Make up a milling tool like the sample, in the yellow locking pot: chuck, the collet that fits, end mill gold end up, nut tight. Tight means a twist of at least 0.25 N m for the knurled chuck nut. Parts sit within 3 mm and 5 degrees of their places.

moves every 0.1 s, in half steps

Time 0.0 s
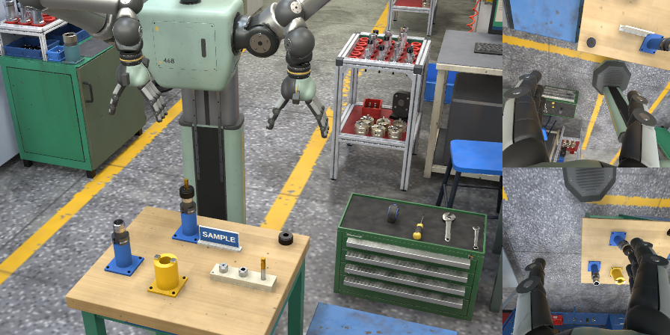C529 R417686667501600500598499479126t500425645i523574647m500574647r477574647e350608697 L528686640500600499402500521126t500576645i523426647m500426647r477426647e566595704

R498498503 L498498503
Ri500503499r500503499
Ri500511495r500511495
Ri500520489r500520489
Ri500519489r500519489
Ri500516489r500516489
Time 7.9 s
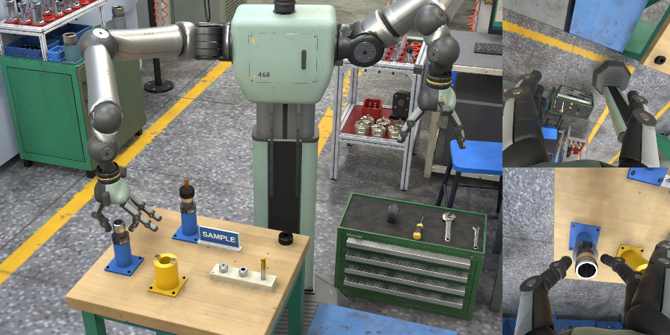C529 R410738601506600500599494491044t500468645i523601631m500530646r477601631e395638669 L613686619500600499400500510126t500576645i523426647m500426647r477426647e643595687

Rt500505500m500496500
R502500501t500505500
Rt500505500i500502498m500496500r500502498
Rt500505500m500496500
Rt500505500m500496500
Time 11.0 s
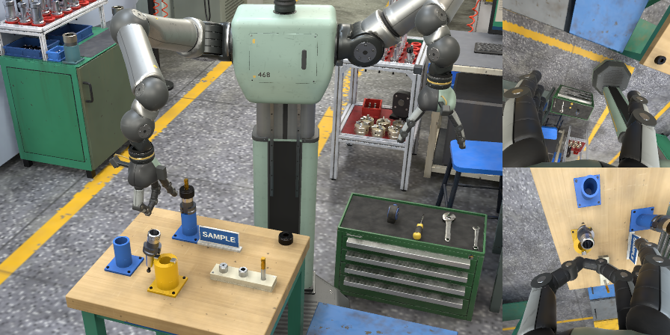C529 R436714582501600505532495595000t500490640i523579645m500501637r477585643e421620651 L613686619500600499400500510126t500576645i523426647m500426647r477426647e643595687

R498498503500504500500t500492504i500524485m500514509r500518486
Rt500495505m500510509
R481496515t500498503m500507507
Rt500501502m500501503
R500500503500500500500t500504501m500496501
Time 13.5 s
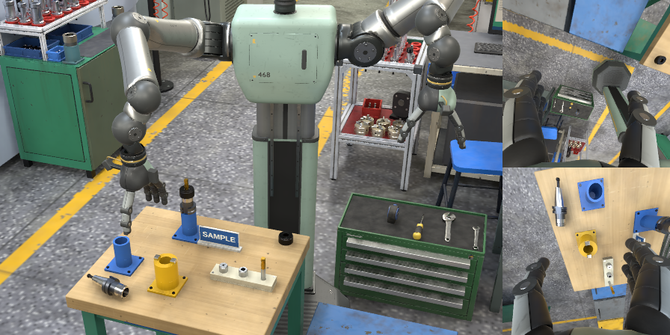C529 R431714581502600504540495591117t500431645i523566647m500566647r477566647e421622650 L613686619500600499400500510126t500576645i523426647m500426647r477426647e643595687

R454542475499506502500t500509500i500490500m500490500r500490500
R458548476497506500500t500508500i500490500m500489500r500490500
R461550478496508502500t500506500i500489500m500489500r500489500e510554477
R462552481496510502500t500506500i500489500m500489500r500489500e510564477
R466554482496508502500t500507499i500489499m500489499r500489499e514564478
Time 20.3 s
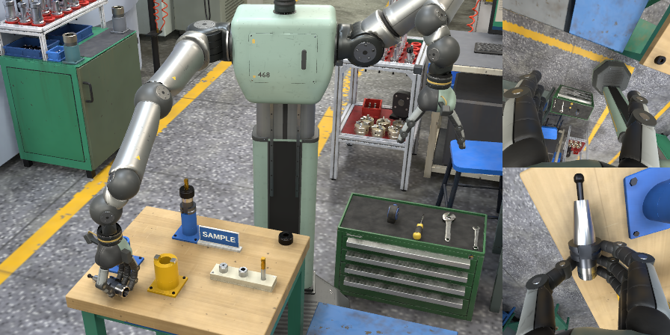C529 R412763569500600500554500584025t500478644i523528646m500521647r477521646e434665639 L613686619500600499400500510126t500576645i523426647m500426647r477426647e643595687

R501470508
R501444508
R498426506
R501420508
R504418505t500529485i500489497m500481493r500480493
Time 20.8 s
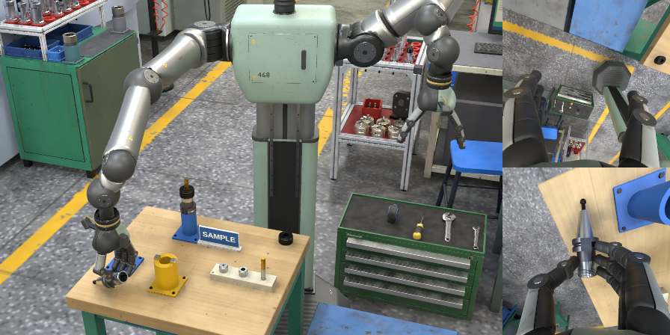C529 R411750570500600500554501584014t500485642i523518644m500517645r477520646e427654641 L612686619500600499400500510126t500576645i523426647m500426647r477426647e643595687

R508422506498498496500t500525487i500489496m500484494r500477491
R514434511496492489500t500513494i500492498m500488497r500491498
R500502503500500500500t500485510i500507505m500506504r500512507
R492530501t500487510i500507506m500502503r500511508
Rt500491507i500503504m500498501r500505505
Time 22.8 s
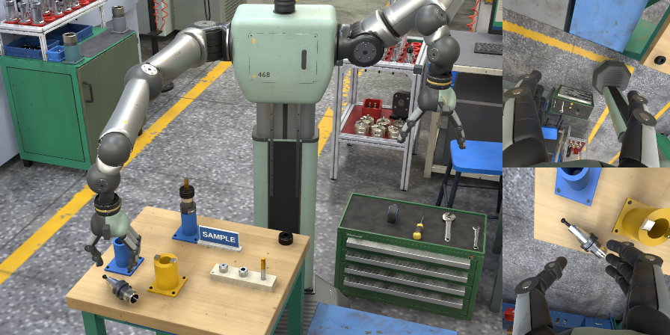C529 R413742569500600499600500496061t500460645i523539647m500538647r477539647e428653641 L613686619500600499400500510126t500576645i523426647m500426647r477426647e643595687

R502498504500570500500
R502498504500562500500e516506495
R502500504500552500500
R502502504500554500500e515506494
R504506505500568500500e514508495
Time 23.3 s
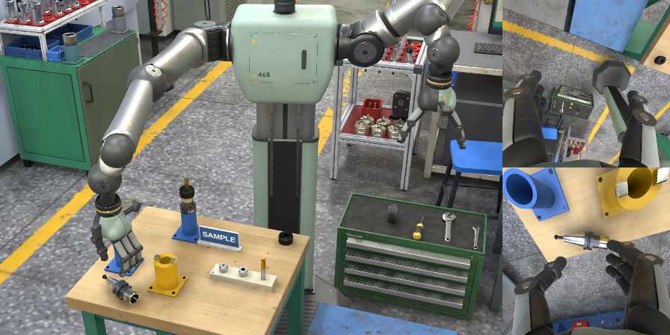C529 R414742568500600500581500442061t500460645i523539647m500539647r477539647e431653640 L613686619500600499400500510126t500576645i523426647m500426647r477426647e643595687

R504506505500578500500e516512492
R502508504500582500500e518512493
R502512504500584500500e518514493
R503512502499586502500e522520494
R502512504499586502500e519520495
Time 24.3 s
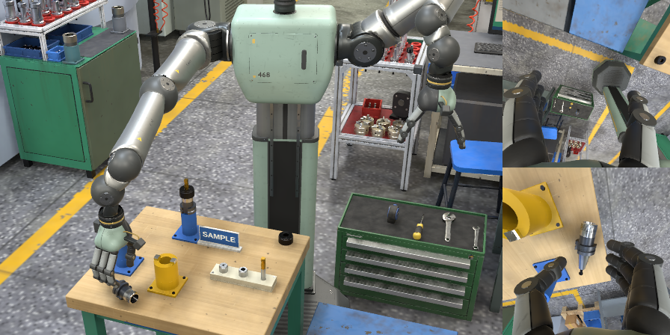C529 R415749567500600500444500417061t500460645i523539647m500539647r477539647e438661637 L613686619500600499400500510126t500576645i523426647m500426647r477426647e643595687

R501504506498538499500
R501500506498518499500
hold
hold
R500502507500500500500
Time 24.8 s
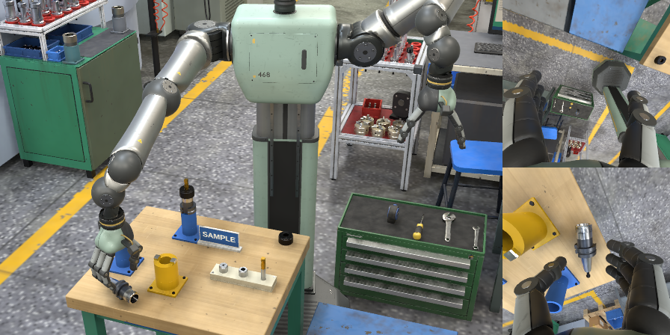C529 R415750567500600500430500428061t500460645i523539647m500539647r477539647e439662637 L613686619500600499400500510126t500576645i523426647m500426647r477426647e643595687

R498520509500504500500t500502500i500499500m500499500r500499500
R497540510500506500500t500507500i500497500m500497500r500497500
R497552508t500501500i500499500m500499500r500499500
R498550506t500506500i500496500m500496500r500496500
R501534506t500498500i500499500m500500499r500499500
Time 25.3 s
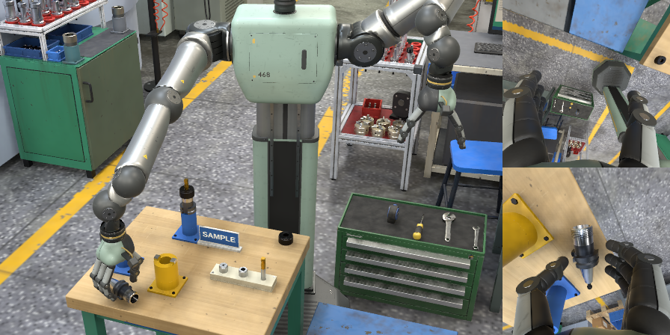C529 R414761568500600501428500430056t500463645i523537647m500537647r477537647e441669638 L613686619500600499400500510126t500576645i523426647m500426647r477426647e643595687

R499514504t500498500
Rm500501500r500501500
hold
hold
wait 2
R505498509t500503500i500497500m500497500r500496500
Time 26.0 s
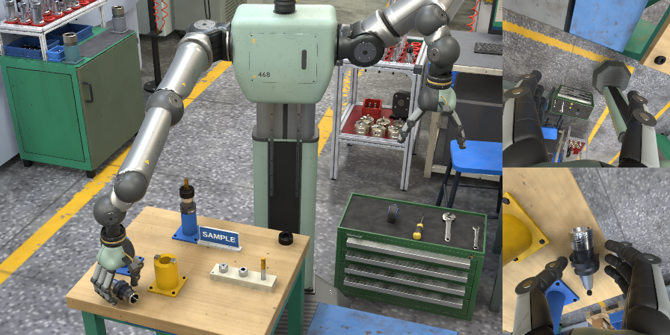C529 R414763567500600500428500430058t500462645i523536647m500537647r477537647e441670638 L613686619500600499400500510126t500576645i523426647m500426647r477426647e643595687

R509500515499498502500t500505500i500495500m500495500r500495500
R508500519i500495500m500495500r500495500
R508498516500498500500t500505500i500495500m500495500r500495500e486492502
Rt500505500i500495500m500499500r500495500e484490501
Rt500505500i500495500r500495500
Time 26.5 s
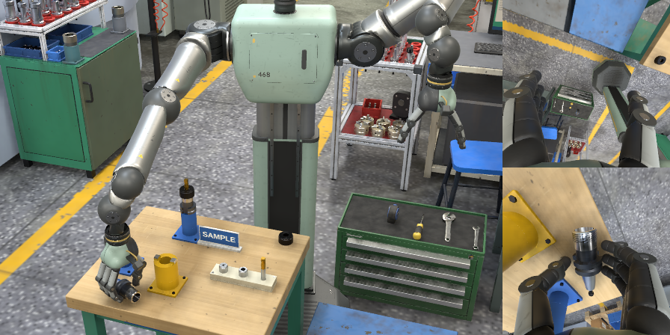C529 R416763569500600500429499429047t500467645i523530647m500532647r477530647e438669638 L613686619500600499400500510126t500576645i523426647m500426647r477426647e643595687

Rt500505500i500495500r500494500
R501496506500500500500t500499500i500495500m500501500r500494500
Rt500498500i500495500r500495500
Rt500498500i500495500r500494500
Ri500501500r500494500
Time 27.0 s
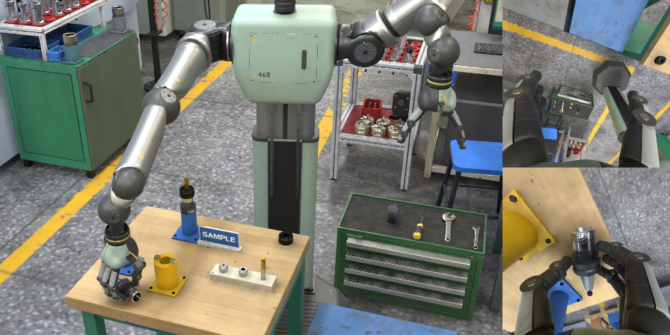C529 R416763569499600500429500429047t500468645i523523647m500533647r477522647e439669638 L613686619500600499400500510126t500576645i523426647m500426647r477426647e643595687

R500498507i500502500r500494500
Rt500508498i500496499m500495499r500496498
Rt500520494i500488497m500489498r500492496
Rt500531488i500482494m500483496r500486494
Rt500530487i500483494m500485496r500482493
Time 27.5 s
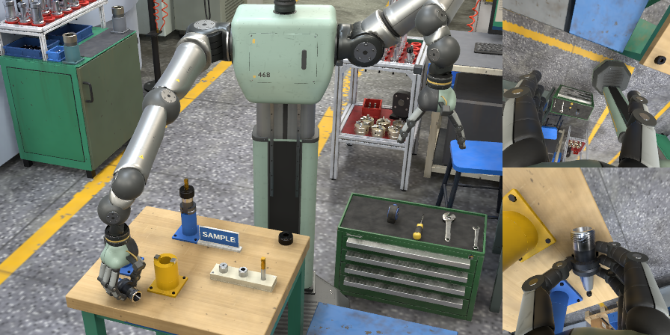C529 R416763569500600500429500429030t500476643i523521646m500523645r477519646e439669638 L613686619500600499400500510126t500576645i523426647m500426647r477426647e643595687

Rt500529488i500479493m500487497r500477491
Ri500478492m500488497
hold
Rr500477491
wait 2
R500472507
R501448506e486470499
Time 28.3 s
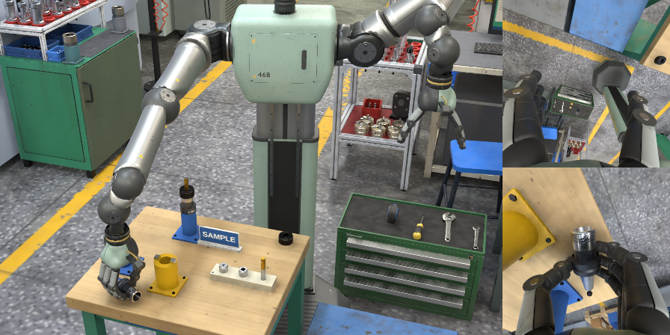C529 R416762569499600500429500429028t500476643i523520646m500522645r477519647e438668638 L613686619500600499400500510126t500576645i523426647m500426647r477426647e643595687

R501430506498500499500e491470498
R505430514498500496500e467472507
R508442519493502490500e410474532
R508448516487502485500e387486552
R505452514482504481500e398492558
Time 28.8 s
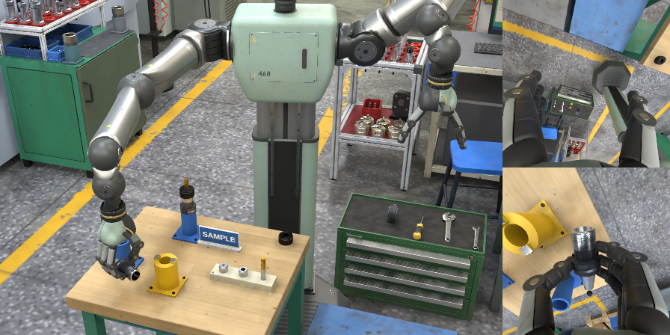C529 R417746570505600494428500430028t500476643i523520646m500522645r477519647e419661646 L613686619500600499400500510126t500576645i523426647m500426647r477426647e643595687

R510454513477504477500e406500567
R514450511471506472500e405506581
R515450514469506468500e416514587
R516448515469506468500e429514586
R516450512468506470500
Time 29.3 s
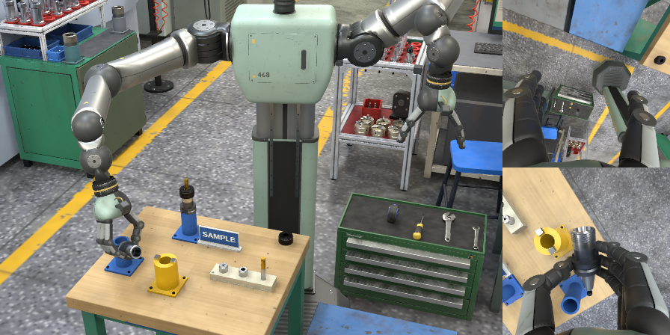C529 R420733572528590468425499434028t500476643i523520646m500522645r477519647e394663669 L612686619500600499400500510126t500576645i523426647m500426647r477426647e643595687

R517454511468506470500
R519460512466508469500
R523468513465508470500t500527489i500478491m500488496
R529482515465512473500
R533490516467514474500
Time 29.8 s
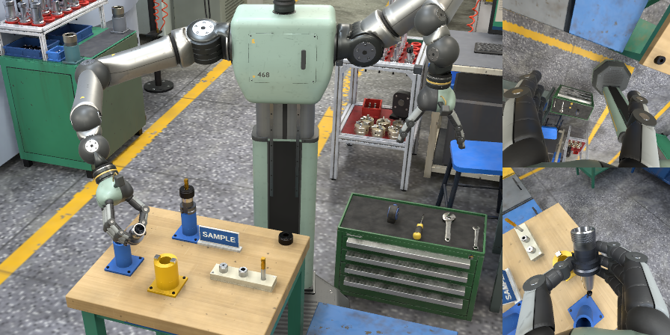C529 R424724574543569442420499440028t500476643i523520646m500522645r477519647e382668693 L612686619500600499400500510126t500576645i523426647m500426647r477426647e643595687

R535496517465514476500
R536496515463514476500
R536496515463514476500
R536496515463516476500
R536496515463516479500
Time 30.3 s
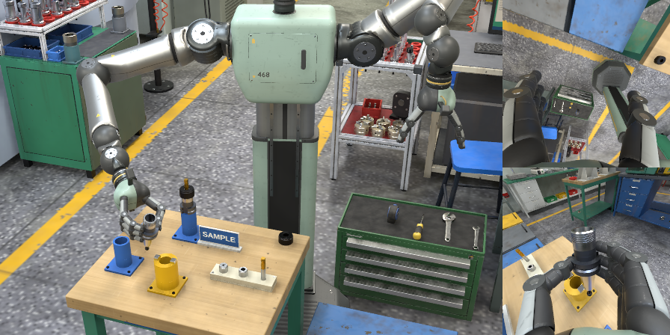C529 R433723577545537419412500452028t500476643i523520646m500522645r477519647e380672706 L612686619500600499400500510126t500576645i523426647m500426647r477426647e643595687

R536498515463514482500
R533496513464514485500
R531496512465514486500e521556489
R520494507477510490500
R509494505488504496500
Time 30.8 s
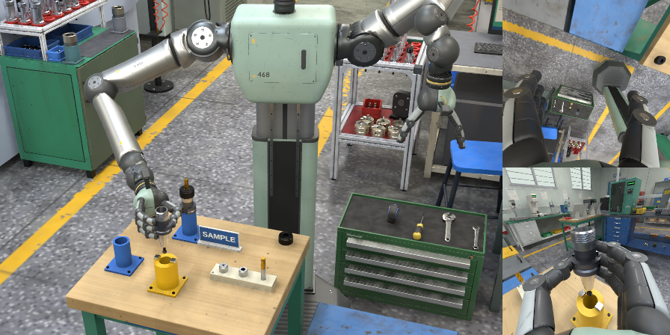C529 R441722580536502407407500464028t500476643i523520646m500522645r477519647e384684706 L612686619500600499400500510126t500576645i523426647m500426647r477426647e643595687

hold
hold
hold
hold
R502496501
R501496498
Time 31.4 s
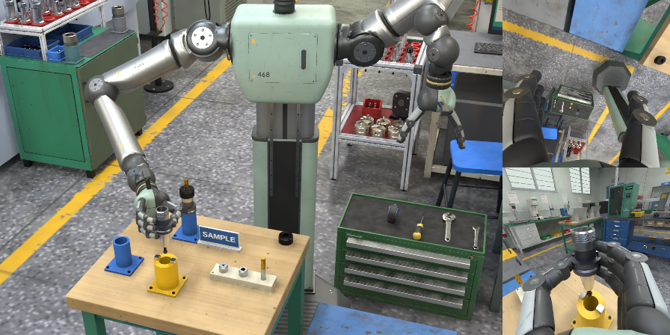C529 R442722580535500406406500465028t500476643i523520646m500522645r477519647e384686706 L612686619500600499400500510126t500576645i523426647m500426647r477426647e643595687

hold
R502494501t500526490i500477490m500487495r500476490
hold
hold
R499514504
R498532506
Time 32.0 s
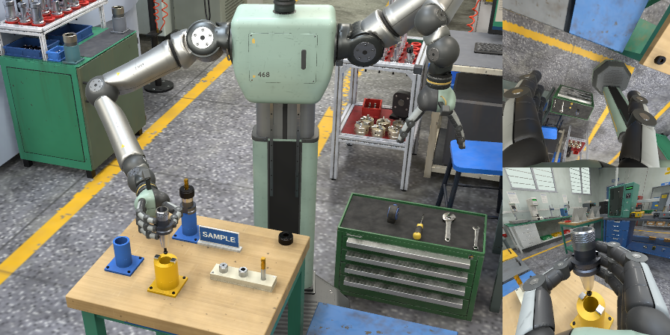C529 R442723579535500406406500465028t500476643i523520646m500522645r477518647e385686705 L612686619500600499400500510126t500576645i523426647m500426647r477426647e643595687

R501542506
R500540503
R500540503
R500538503
R502526504
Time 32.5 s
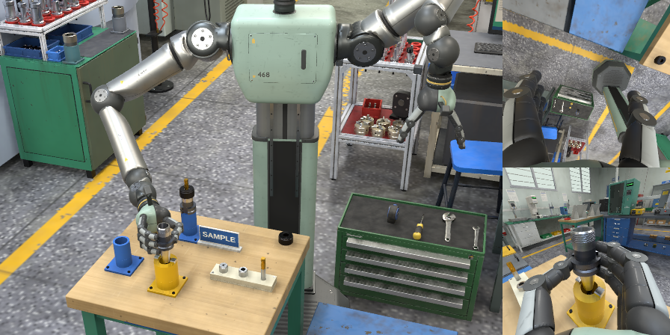C529 R441736580535500406406500465028t500476643i523520646m500522645r477518647e388693704 L612686619500600499400500510126t500576645i523426647m500426647r477426647e643595687

R502510501
hold
hold
hold
Ri500503500r500513501
Ri500504500r500520503
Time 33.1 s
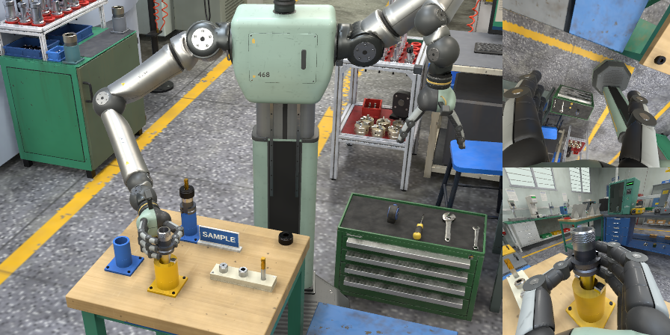C529 R441738580535500406406500465028t500477643i523521646m500523645r477520647e389695704 L612686619500600499400500510126t500576645i523426647m500426647r477426647e643595687

Ri500504500m500486495r500520503
Rt500520492i500497499m500479493r500520501
Ri500490498m500476492r500520499
Rt500517493i500484497r500518498
Ri500483496r500514497
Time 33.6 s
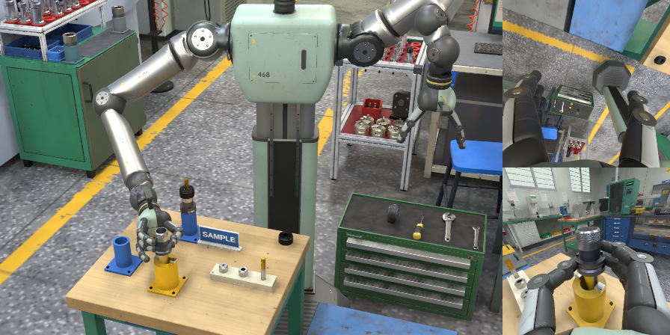C529 R441738580535500406406500465027t500483642i523527647m500528645r477552649e389694704 L612686619500600499400500510126t500576645i523426647m500426647r477426647e643595687

Rt500518492i500483495r500508498
hold
hold
R502496504
R506496505
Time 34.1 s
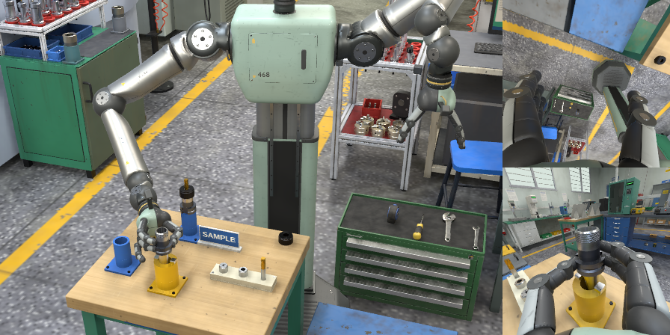C529 R441738580535500406406500465027t500482643i523526647m500527645r477560647e389694704 L612686619500600499400500510126t500576645i523426647m500426647r477426647e643595687

R508500506
R506504505
R502508504
R500508503
R500506503
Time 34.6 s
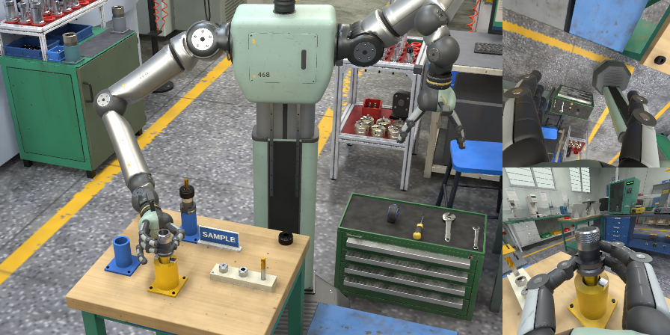C529 R442740580535500406406500465027t500482643i523526647m500527645r477560647e390696704 L612686619500600499400500510126t500576645i523426647m500426647r477426647e643595687

R502506501
R502506501
R500508503
R500506503
R500506503
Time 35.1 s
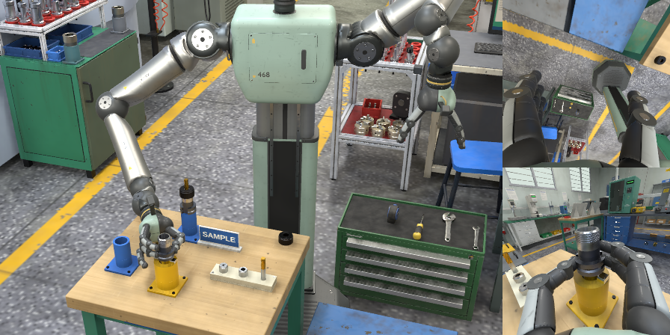C529 R442743580535500406406500465027t500482643i523526647m500527645r477560647e391698704 L612686619500600499400500510126t500576645i523426647m500426647r477426647e643595687

R502506501
R500508503
R500504503
hold
R500496503
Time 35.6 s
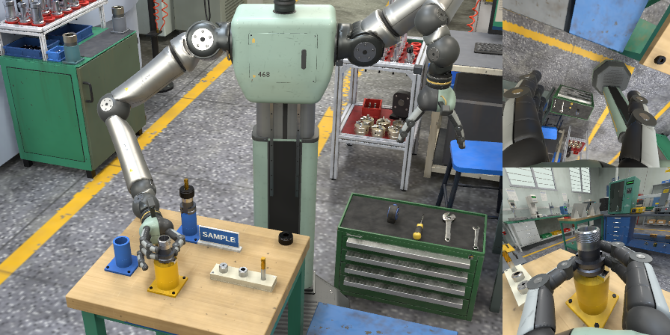C529 R442744580535499406406500465027t500482643i523526647m500527645r477560647e392699703 L613686619500600499400500510126t500576645i523426647m500426647r477426647e643595687

hold
hold
hold
hold
hold
R502498501t500515493i500497500m500479493
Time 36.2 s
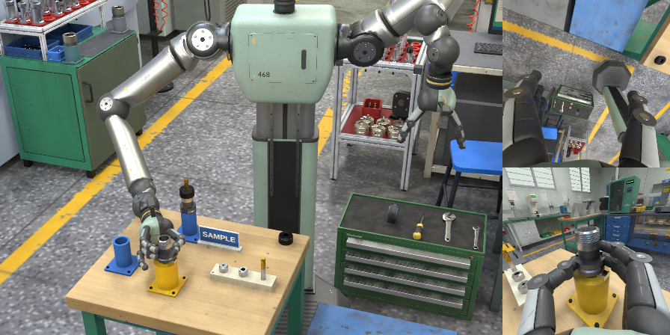C529 R442744580535500406406500465027t500482643i523526647m500527645r477560647e392699703 L612686619500600499400500510126t500576645i523426647m500426647r477426647e643595687

Rt500505500i500507502m500489499r500508499
Rt500480508i500541501m500513506r500525494
Rt500455507i500556494m500536504r500530490
R502498501t500449502i500561481m500543499r500527488
Rt500459495i500540481r500518489
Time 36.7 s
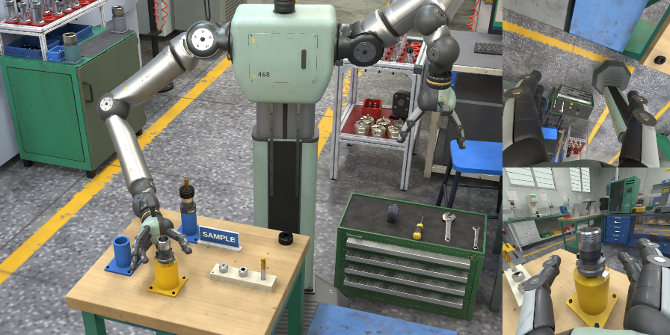C529 R443744580535500406406500465105t500442650i523588639m500564649r477593636e392699703 L613686619500600499400500510126t500576645i523426647m500426647r477426647e643595687

Ri500519488m500516496
Rt500490497i500509493r500507494
Rt500495498r500505496
R500492503504500501500t500499499m500498500
R499470502520500507500t500504499m500494500
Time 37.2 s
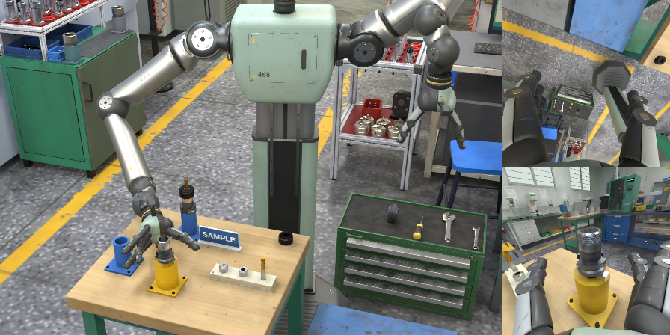C529 R443743580535503406406500465126t500428646i523603629m500572647r477603629e391698704 L612686619500600499400500510126t500576645i523426647m500426647r477426647e643595687

R498448499535500514500t500507499m500491500
R500436500544500519500t500509499m500490499
R503432502549498522500t500509499m500490499
R502436501550494531500t500508500m500490500
R498454499544486544500t500507500m500490500
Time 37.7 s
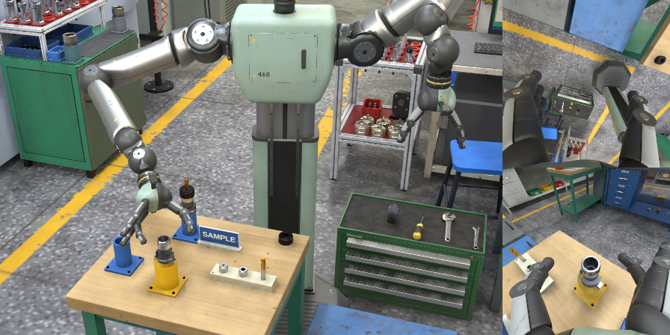C529 R443728580531548418408494462099t500440645i523603629m500556647r477603629e382676704 L612686619500600499400500509126t500576645i523426647m500426647r477426647e643595687

R495462496541478552500t500506500m500489500
R498470496540472553500t500507500m500489500
R499468494541466552500t500507500m500489500e538474385
R500472493543462548500t500508500m500489500e549462374
R505472494541460544500t500509500m500488500e560448372
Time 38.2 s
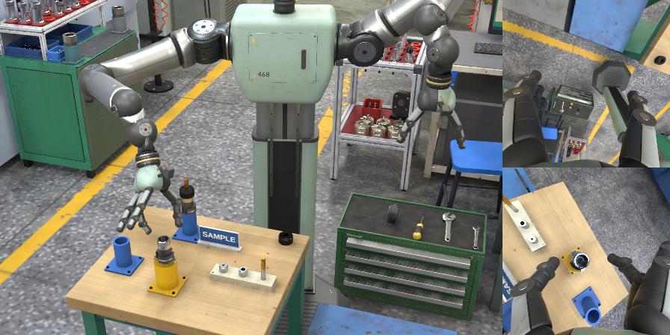C529 R442722579520581446429474435075t500448645i523603629m500541647r477603629e388668680 L612686619500600499400500510126t500576645i523426647m500426647r477426647e643595687

R505478496532464534500t500509500m500489500e553444402
R504488501522470524500t500509500m500495500e539452436
R502496504517470518500t500509500m500496500e531454453
R502498501514464518500t500508500e530450458
R501498498516452522500t500509500e542436452 Le496498492
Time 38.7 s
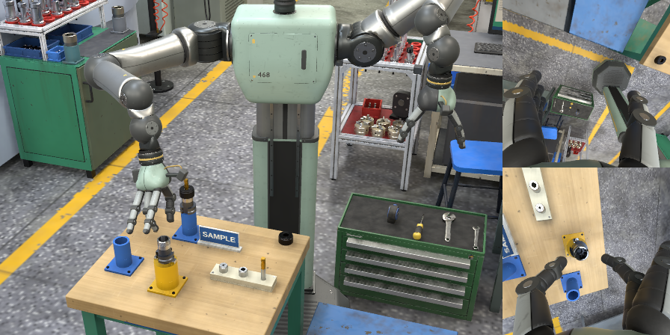C529 R442719578512595471465476409052t500461645i523603629m500531647r477603629e397654664 L612686619500600499400500510126t500576645i523426647m500426647r477426647e643595687

R502500497521438526500t500503499m500494499r500499501e559422442
R504498495525432527500t500513497i500497502m500480494r500496504e575418439
R502496497526432522500t500502499i500499500m500501500r500499500e589420440
R501496498523440515500t500502500i500501499r500501499e585434452
R498496499517454511500e572454465
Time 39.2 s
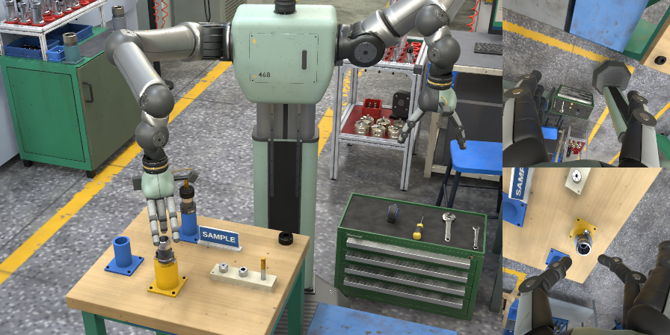C529 R443720577503600495523494403040t500468644i523602630m500526646r477601630e416633650 L613686619500600499400500509126t500576645i523426647m500426647r477426647e643595687

R498498503506474505500t500500501
R496500505496488499500e499486504
hold
hold
hold
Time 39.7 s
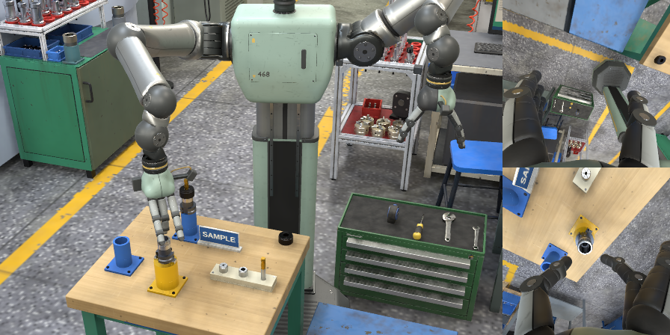C529 R442720578502600496535495406044t500468645i523603629m500530646r477603629e419629649 L612686619500600499400500510126t500576645i523426647m500426647r477426647e643595687

hold
hold
hold
hold
R496500505
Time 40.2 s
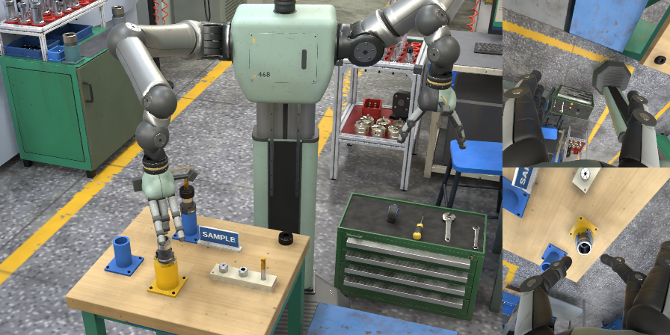C529 R443720578502600496535495406044t500468645i523603629m500530646r477603629e419629649 L613686619500600499400500510126t500576645i523426647m500426647r477426647e643595687

hold
hold
hold
R500516503
R499536504497500500500
R499548504
